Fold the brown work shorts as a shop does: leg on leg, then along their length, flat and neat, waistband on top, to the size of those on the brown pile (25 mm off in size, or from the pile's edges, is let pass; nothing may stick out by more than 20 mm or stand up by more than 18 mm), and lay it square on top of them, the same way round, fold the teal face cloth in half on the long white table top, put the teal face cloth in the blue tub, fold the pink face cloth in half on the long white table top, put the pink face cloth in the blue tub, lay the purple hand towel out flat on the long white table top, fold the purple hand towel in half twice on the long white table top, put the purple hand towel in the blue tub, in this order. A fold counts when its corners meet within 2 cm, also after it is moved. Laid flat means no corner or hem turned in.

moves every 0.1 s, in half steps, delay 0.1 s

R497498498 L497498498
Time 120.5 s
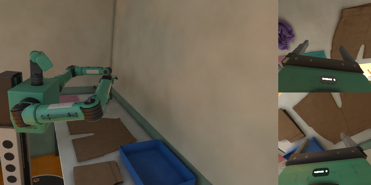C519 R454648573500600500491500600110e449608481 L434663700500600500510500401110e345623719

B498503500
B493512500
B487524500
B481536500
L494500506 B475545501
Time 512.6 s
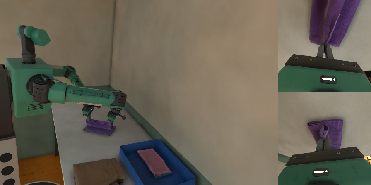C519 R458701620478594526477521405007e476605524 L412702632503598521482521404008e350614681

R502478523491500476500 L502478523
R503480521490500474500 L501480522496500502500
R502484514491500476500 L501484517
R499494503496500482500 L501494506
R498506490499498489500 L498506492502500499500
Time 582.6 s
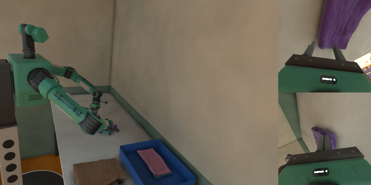C519 R462710610514564576489577437003e446631487 L417707654496597476482476405064e342623707

R493500499504500498500e489518494
R493500499e489518496
R494500501504500498500
R494500501
R496500500
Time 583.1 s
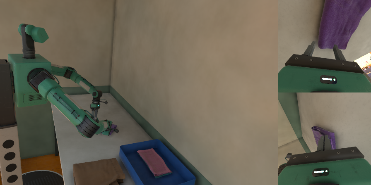C519 R461711610514562577489579439003e443635485 L417707654496597476482476405064e342623707

hold
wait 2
R496496502501500502510
R497492504501500502513
R497492504
R497492504
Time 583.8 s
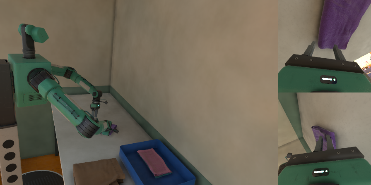C519 R461710611514561578489579440016e443635485 L417707654496597476482476405064e342623707

R497492504
R497494504
hold
R498498501500500500503
hold
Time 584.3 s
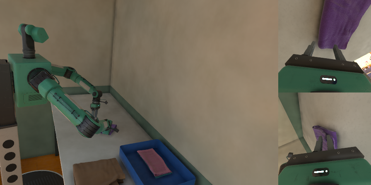C519 R461709612514561578489579440016e444635486 L417707654496597476482476405064e342623707

hold
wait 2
R496498497
R495498494
R493496490
R494496487
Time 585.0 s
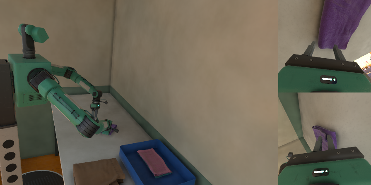C519 R461709610514561578489579440019e443634485 L417707654496597476482475405064e342623707

R494496487499502498500
R495496489499502498512
R496494491
R497492495497500499500
R497494499492500502500
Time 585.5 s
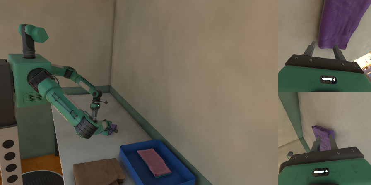C519 R460709607515562577489579439031e442634482 L417707654496597476482476405064e342623707

R496492500490500502500
R497490499487500501500
R496490497487500501500
R497486499487498501500
R496486500487498501500
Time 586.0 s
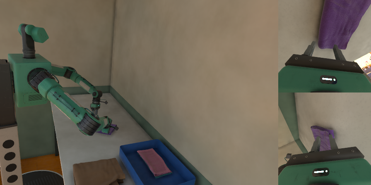C519 R460706607513571570487571431031e446629484 L417707654496597476482476405064e342623707

R497486504490500502500
R497488504490500502500
R496488502492500502500
R496490502494500501500
hold
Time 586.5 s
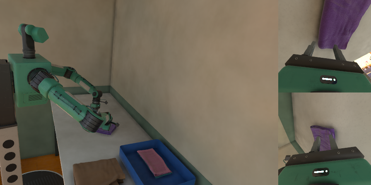C519 R460703607512576564486565425031e448627487 L417707654496597476482476405064e342623707

hold
hold
R498498501496500500476
R498498501489500501500
R499500503484500503500
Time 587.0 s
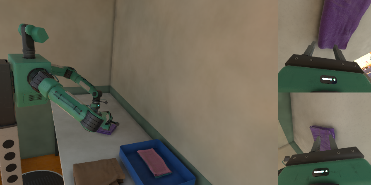C519 R460703608511579560486561422008e449626488 L417707654496597476482476405064e342623707

R499502503479500503500
R499502503475500503500
R499502503473500504500
R499502503474500506500
R497502504473500504500
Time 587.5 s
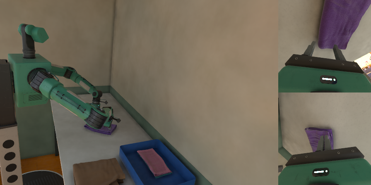C519 R461705608508591541483542411004e453626497 L417707654496597476482476405064e342623707

R496504502471500505500
R499504503471500505500
R499506503473500504500
R497510504473500504500
R498514501471500505500
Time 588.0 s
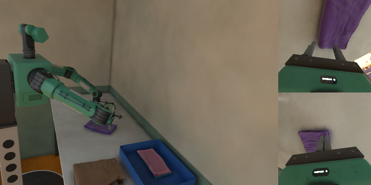C519 R461707609503599517482517403004e456627511 L417707654496597476482476405064e342623707

R497516499474500506500
R497518499482500504500
R497518499489500501500
R499518498e501502522
R497516499497500499500e501502517
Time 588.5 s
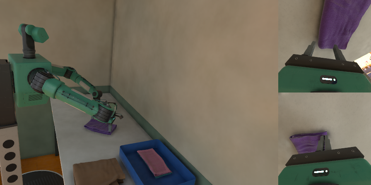C519 R461712609500600502482502402004e457628520 L417707654496597476482476405064e342623707

R498512501497500499500
R497508499
R497502499498500501500
hold
hold
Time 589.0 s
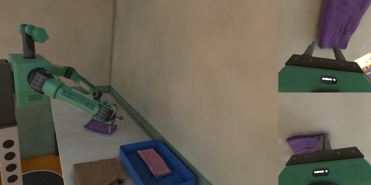C519 R461715609500600500482500402004e457629521 L417707654496597476482476405064e342623707

hold
R498500501
R498502501
R497504499
R497504499
R497504499
R498502501
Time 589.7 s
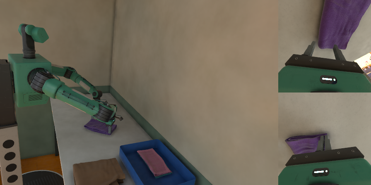C519 R461716609500600500482500402004e457630521 L417707654496597476482476405064e342623707

R498502501
R497502499
R497502499
hold
R497502499
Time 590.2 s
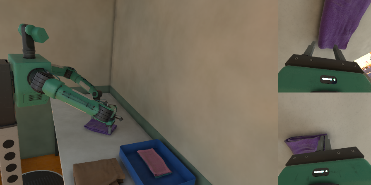C519 R461717609500600500482500402004e457630522 L417707654496597476482475405064e342623707

hold
R497502499
hold
R497502499
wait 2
R498494501
R498488501
R497482499
R497476499500500500527
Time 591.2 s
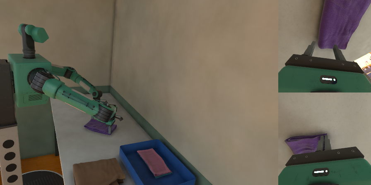C519 R461715609500600500482500402004e457629521 L417707654496597476482475405064e342623707

R498472501
R498470501
R499472507497498499500
R499474516496498500527
R498478525496500500500
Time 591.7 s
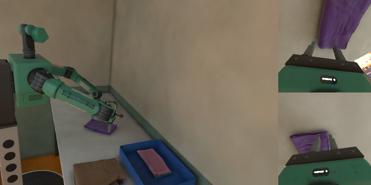C519 R461709610500600499483499402040e458627522 L417707654496597476482476405064e342623707

R499484527
R498490528496500500500
R497492526494500501500
R499492527492500502500
R499494527492500502500
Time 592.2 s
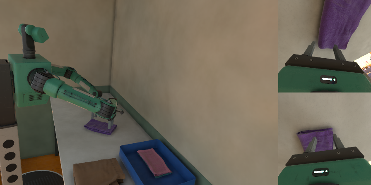C519 R461706617499600495482495402058e459627530 L417707654496597476482476405064e342623707

R497496526494500501500
R498496523496500500500
R499496521496500500500
R500498513
R499498507
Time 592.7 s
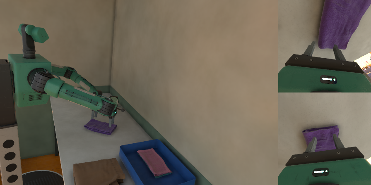C519 R461705624498599488482488402058e458627540 L417707654496597476482475405064e342623707

R498498501500500500500
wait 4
R499498498
hold
R499498498
hold
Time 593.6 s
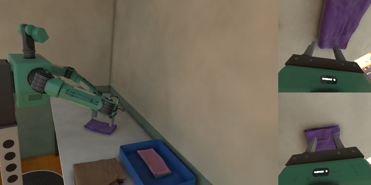C519 R461705624498599488482488402058e458627541 L417707654496597476482475405064e342623707

hold
R498498505500502500500 L497498499500500500494
R496498511 L497498499500502500500
R497498517498504501500 L498498501502504499500
R498498523496506500500 L498498501503506501500
R497498526496508500500 L497498499503508501500
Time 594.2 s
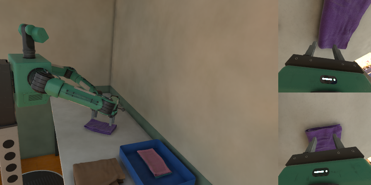C519 R461705628497599487479486403058e457627545 L417707654495597477480476405058e342623706

R497498526498508501500 L497500499502508499500
R499496522498508501500 L496500497502508499500
R499496522496508500500 L496500497504508498500
R499498522496508500500 L497500499504506498500
R500500520498506501500 L497502499502506499500
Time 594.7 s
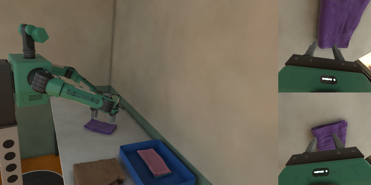C519 R461705634495599484472483405058e455628553 L417707654494598480473479406058e343623706

R502506519498504501500 L496504497503504501500
R502514519 L496506495
R501518513497500499500 L496508497502500499500
R501520506 L496512497
R499522503 L498514496502500499500
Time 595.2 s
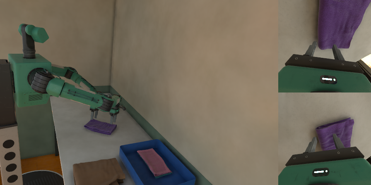C519 R463709638495598482471481406058e453630559 L417710653494598481471480406058e344624705

R500522500 L499516498
R498520501 L499520498
R497520499500500500500 L497520499
R497518499 L497516499
R499512498 L497510499
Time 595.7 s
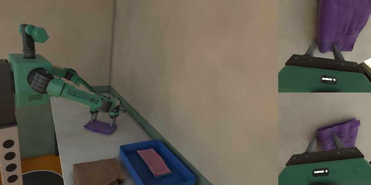C519 R463715639494598482471481406058e451633561 L417715653494598482471481406058e344627703

L497506499
hold
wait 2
R497500499
R497502499 L499502498
R496504497 L499504498
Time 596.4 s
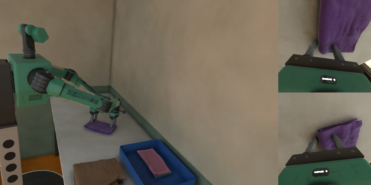C519 R463716639494598482471481406058e451633561 L417716653494598482471481406058e345627703

R498506496 L496506497
L496506497
R497504499 L498506496
R497504499 L499506498
L497506499
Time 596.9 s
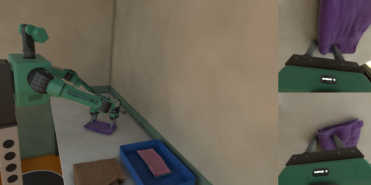C519 R463718638494598482471481406058e450634561 L417718652494598482471481406057e345628702

hold
hold
R498504496 L497506499
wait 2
R497504499 L497504499
hold
R496506497
